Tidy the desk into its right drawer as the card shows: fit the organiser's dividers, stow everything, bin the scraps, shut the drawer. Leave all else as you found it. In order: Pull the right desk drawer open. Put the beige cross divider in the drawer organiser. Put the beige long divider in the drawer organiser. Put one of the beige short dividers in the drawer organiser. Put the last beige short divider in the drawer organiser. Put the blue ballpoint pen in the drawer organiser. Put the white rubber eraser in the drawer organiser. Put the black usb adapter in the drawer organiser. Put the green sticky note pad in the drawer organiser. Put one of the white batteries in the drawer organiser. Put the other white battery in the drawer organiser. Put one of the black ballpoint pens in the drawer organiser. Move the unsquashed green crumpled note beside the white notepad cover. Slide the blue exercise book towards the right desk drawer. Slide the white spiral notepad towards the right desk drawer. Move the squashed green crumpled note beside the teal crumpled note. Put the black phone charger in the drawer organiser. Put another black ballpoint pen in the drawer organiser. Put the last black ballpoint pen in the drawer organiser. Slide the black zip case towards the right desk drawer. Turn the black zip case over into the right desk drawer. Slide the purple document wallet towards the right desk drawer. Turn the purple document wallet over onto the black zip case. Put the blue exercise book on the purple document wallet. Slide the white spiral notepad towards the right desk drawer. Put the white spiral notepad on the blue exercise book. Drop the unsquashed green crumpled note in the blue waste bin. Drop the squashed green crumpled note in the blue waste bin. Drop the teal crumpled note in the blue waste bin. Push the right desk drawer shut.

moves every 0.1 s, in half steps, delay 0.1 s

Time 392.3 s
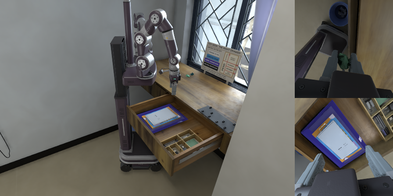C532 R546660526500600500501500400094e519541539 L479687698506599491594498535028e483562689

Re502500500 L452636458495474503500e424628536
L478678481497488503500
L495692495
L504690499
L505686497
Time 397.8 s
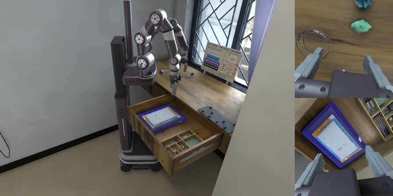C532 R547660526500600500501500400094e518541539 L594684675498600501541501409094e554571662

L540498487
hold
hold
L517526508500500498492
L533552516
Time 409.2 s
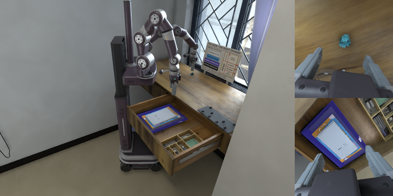C532 R546660526500600500501500400094e518541539 L617684684500600500499500400094e565585665

hold
hold
L512526501500500500492
L525554499
L519562498
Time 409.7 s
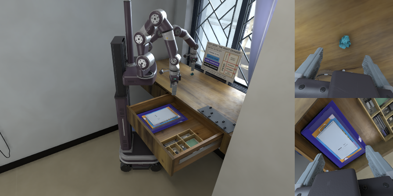C532 R547660526500600500501500400094e518541539 L618686684501600500499500400086e566587666

L508554500500500500500
L500548500
L496542499
L496530499
L498516498
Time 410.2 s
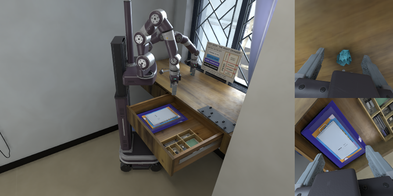C532 R547660526500600500501500400094e518541539 L621701684499600500499500400086e569601666

hold
hold
L498500500
L498500500500500500460
L498500500500500500460
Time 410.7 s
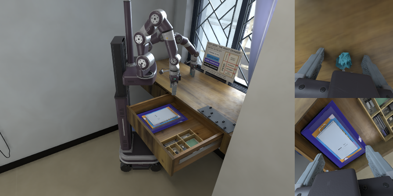C532 R547660526500600500501500400094e518541539 L621703684500600500499500400086e570603666

L498500500500500500460
L498500500500500500465
hold
hold
hold
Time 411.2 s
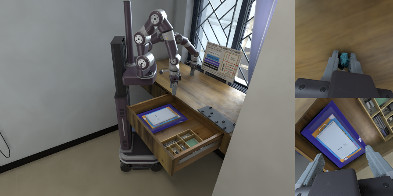C532 R547660526500600500501500400094e518541539 L621703684500600500499500400024e570603666

hold
L496458501
L485422501500498500496
L444424504500490500500
L394456505500480502500
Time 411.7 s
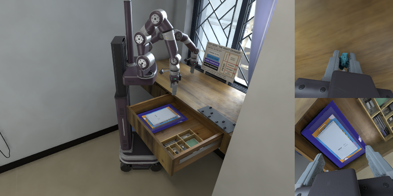C532 R547660526500600500501500400094e518541539 L619693685501600500500500400023e568595666

L369476507497474503500
L363484508497472503500
L360490509499472504500
L360490509501472504500
L361490507499472504500
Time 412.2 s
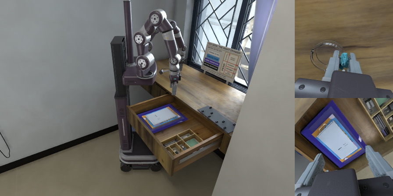C532 R547660526500600500501500400094e518541539 L585689687500600499523499403022e553575669

L359490507499470504500
L360492511499470504500
L361492517499466504500
L366494531499456506500
L371496544499446506500
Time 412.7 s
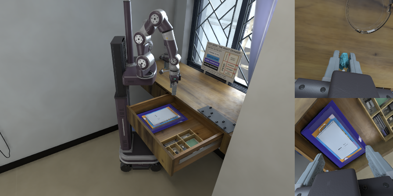C532 R547660526500600500501500400094e518541539 L549687691499600498550499414022e535565674

L376496556499438506500
L377498562499432506500
L373498553497428505500
L368498540497428505500
L365498525497426505500
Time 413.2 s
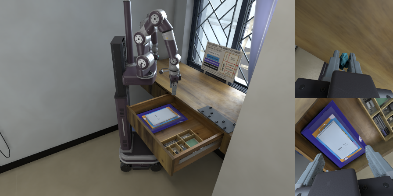C532 R547660526500600500501500400094e518541539 L517687705499600493590498457022e514564686

L365498506497428505500
L370498478497426505500
L376500451495424505500
L387506429495426503500
L401526422495432503500
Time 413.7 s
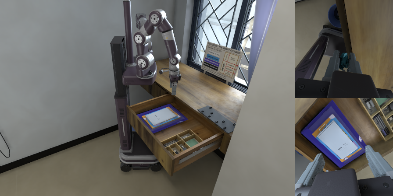C532 R546660526500600500501500400094e518541539 L483687701504599490598498522022e489564688

Re502500500 L429584441495452503500e423574505
L460646466497472503500
L487680487
L498686498
L502686498
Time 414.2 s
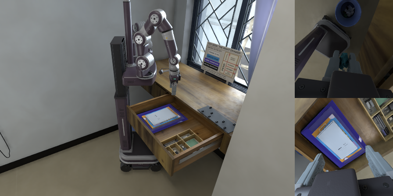C532 R546660526500600500501500400094e518541539 L470719690507599488586500550022e469588692

L501686496
L501682496
L502674498
L502656500
L502644500
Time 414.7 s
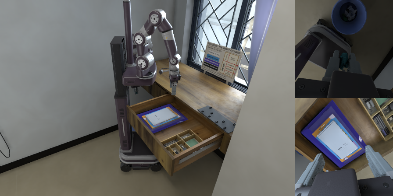C532 R546660526500600500501500400094e518541539 L470768690507599488586500550022e468637694

L500630500
L500614500
L500592500
L500554498e531570446
Le517526471
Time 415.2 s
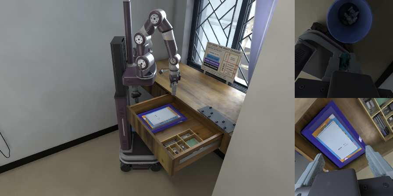C532 R546660526500600500501500400094e518541539 L470798689507599488587500550022e476672681

L500500502
hold
L500500500500500500530
hold
hold
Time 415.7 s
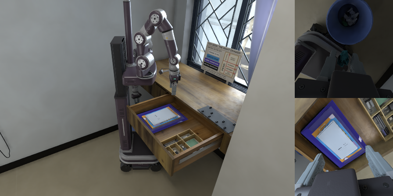C532 R546660526500600500501500400094e519541539 L470798690506599489587500550049e478675677

hold
hold
hold
hold
hold
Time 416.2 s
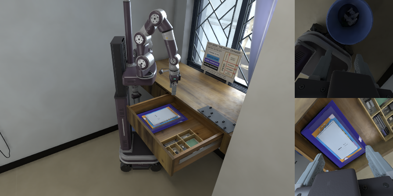C532 R546660526500600500501500400094e519541539 L470798690506599489587500550052e478675677

hold
hold
R496510472504510499500 L500462500500500500540
R490520446511522498500e509506477 L500424500500500500540e470408553
R487524433513528499500e502514472 L500404502500500500521e463390561
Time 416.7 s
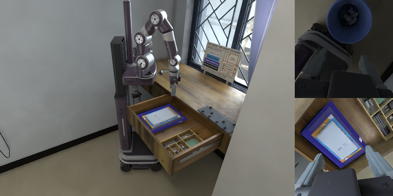C532 R546661523501600502496502400094e519541537 L470793690506599490587500550088e477672679

R482526428513530499500 L500396498
R471532411515536497500 L500372498
R459538400517544496460 L502350498
R439544398518548494460 L502332498
R422544402518550492460 L500324498
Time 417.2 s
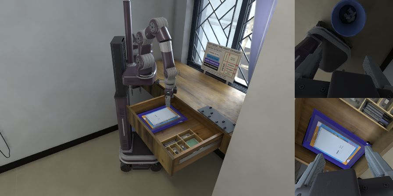C532 R538669502507598517464518408076e519549520 L470761690505599491586500550094e469638692

R408542409516548491460 L500324498
R404540417514546491460 L500328498
R399538422512544491478 L500326498
R396536425511542488500 L500324498
R394536426509540488500 L502324500
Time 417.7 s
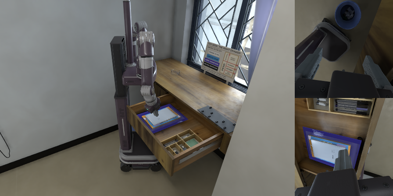C532 R514680480526593525434537435000e501563497 L469714690505599491587500550094e470592690

R399540432509538490500 L502334500
R429558451507526495500 L502398498
R461578475502514498500 L504464499
R485592493500506500500
R496600501e483580457 Le500500500
